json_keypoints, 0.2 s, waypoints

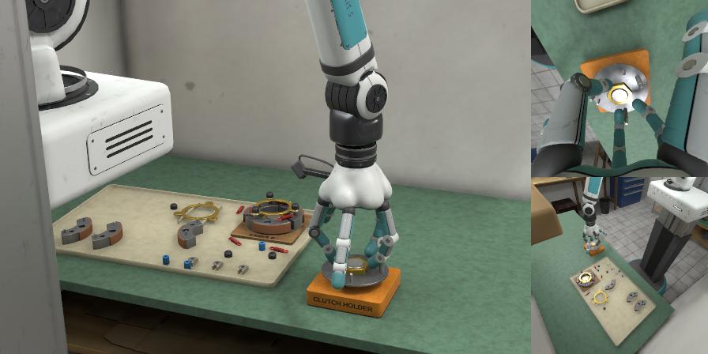R 526 -152 68, 0 0 -100, 54 -84 0, 45, tips 0 -30 147, 111 -36 130, 17 25 147, -18 25 146, -111 -36 131. Base. Camera -559 -677 667, 79 49 -37, 52 -85 -2
{"arm": {"points": [526.0, -151.5, 188.4, 508.5, -124.6, 68.4, 543.3, -179.0, 68.5], "thumb": [0.0, -30.2, 146.6], "index": [111.2, -36.0, 130.5], "middle": [17.2, 24.6, 146.7], "ring": [-18.3, 24.6, 146.3], "little": [-111.0, -36.0, 130.6]}, "base": [0.0, 0.0, 0.000]}

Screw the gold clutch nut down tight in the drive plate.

{"arm": {"points": [525.8, -151.8, 186.9, 513.1, -131.0, 66.9, 537.9, -173.3, 66.9], "thumb": [0.0, -21.9, 144.4], "index": [112.0, -36.1, 130.4], "middle": [12.6, 17.7, 144.5], "ring": [-13.7, 17.8, 145.0], "little": [-111.9, -36.2, 130.4]}, "base": [0.6, 0.6, 0.000]}
